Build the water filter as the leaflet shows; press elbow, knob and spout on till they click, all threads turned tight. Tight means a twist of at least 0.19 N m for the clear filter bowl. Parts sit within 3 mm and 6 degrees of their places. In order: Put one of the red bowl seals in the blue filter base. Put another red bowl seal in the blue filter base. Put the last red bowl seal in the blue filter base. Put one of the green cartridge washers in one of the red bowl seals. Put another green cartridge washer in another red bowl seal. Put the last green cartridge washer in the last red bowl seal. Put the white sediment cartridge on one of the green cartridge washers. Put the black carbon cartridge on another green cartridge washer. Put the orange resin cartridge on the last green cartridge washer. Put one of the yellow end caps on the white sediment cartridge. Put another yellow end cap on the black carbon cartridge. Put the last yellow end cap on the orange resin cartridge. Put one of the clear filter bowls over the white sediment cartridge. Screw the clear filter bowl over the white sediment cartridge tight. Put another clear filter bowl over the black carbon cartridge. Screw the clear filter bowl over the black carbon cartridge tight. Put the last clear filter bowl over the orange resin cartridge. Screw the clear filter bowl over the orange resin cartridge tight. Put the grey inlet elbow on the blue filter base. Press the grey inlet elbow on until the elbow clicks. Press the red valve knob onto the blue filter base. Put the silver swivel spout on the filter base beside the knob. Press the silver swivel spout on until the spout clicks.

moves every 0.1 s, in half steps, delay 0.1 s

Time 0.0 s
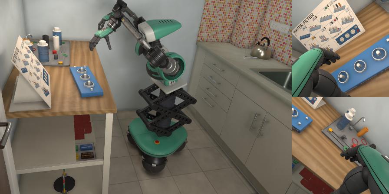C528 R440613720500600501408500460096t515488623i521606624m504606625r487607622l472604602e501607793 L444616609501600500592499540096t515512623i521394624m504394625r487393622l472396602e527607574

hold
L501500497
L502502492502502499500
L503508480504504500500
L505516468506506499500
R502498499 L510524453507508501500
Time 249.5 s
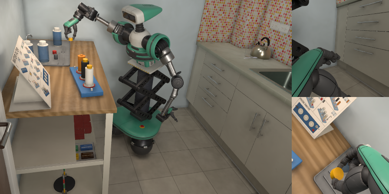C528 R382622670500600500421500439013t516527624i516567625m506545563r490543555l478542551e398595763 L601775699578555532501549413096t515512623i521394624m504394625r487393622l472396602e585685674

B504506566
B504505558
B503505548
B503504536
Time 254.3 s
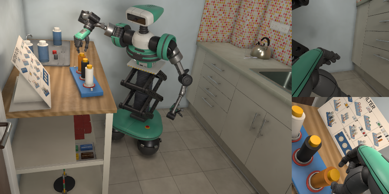C528 R410629629498600501440500420023t515520624i515574625m506543574r490541565l478540559e396597726 L611775720565555553527549417096t515512623i521394624m504394625r487393622l472396602e601685689

Rt500487502i501515502m499503521
Rt500476501i504522501m498523542
Rt500473498i507523499m499554545
Rt500480497i506518497m501554529
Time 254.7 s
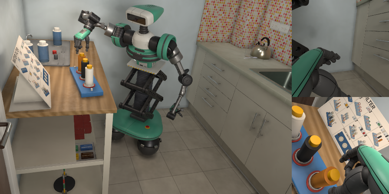C528 R411629629498600501440500420055t515502626i517592627m505553607r490541566l479539560e396597726 L611775720565555553527549417096t515512623i521394624m504394625r487393622l472396602e601685689

Ri505510498m502541509
Rm501518500
hold
R497500502t501503501i500495501m500497500
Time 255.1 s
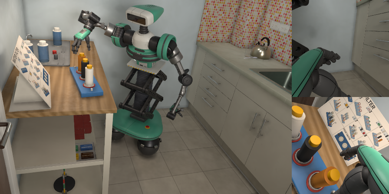C528 R411629629498600501440500420096t515488623i524605624m506605626r490541566l479539560e396597726 L612775720565555553527549417096t515512623i521394624m504394625r487393622l472396602e601685689

R483500510498508501500t500508502i500489501m500490500
R463498521498516501500t500511502i500486501m500488500
R440498532500528500500t500514501i500488500m500489500
R422498541500536500500t500511500i500489500m500488500
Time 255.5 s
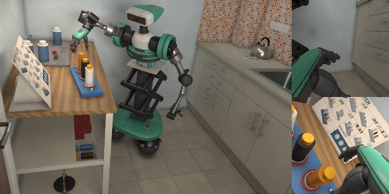C528 R406629632498600501435499424082t515497625i523593626m506595625r490541566l479539560e396597728 L612775720565555553527549417096t515512623i521394624m504394625r487393622l472396602e601685689

R412498547500540500500t500508499i500490500m500488500e491506537
R410498548498540501500t500509500i500496500m500495500
R412498547498540501500t500503500i500497500m500496500
R414498546500540500500t500504500
